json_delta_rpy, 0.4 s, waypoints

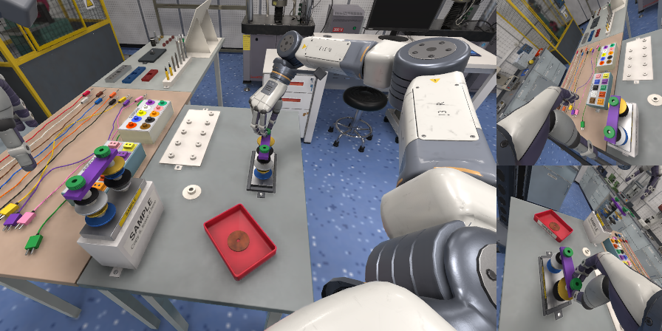R 540 -419 137, -1 1 -100, -13 99 1, 20, tips 10 30 124, 26 63 126, 7 65 126, -10 43 56, -22 41 51. L 524 63 328, 0 0 -100, -100 0 0, 96, tips 15 12 123, 21 -106 124, 4 -106 125, -13 -107 122, -28 -104 102. Base. Head -36 45. Camera 116 -48 537, 58 -42 -70, -58 -81 0

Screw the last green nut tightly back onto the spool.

{"right": {"position": {"x": 1.0, "y": 0.4, "z": -0.4}, "rotation": {"roll": -0.3, "pitch": -0.1, "yaw": 0.2}, "grip": 0.48, "thumb": {"thumb_x": 3.2, "thumb_y": -13.3, "thumb_z": 0.0}, "index": {"index_x": -1.4, "index_y": 15.0, "index_z": -0.6}, "middle": {"middle_x": -0.1, "middle_y": 12.3, "middle_z": -1.1}, "ring": {"ring_x": 0.0, "ring_y": -2.6, "ring_z": 4.7}, "little": {"little_x": 0.5, "little_y": -2.6, "little_z": 4.1}}, "left": {"position": {"x": 0.3, "y": -0.1, "z": -0.2}}, "base": {"forward": -0.1, "left": 0.0, "turn_left": 0.0}}
